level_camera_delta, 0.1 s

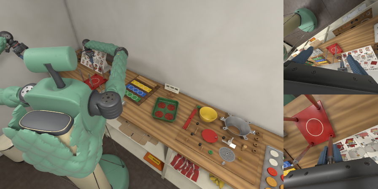R -560 892 1434, 0 100 0, -67 0 74, 17. L -974 675 1157, 42 90 5, -12 0 99, 110. Base. Camera 1098, -1 70 71, 100 1 0

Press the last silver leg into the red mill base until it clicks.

R499516503500500500483 L501500500500500500500 B500500500
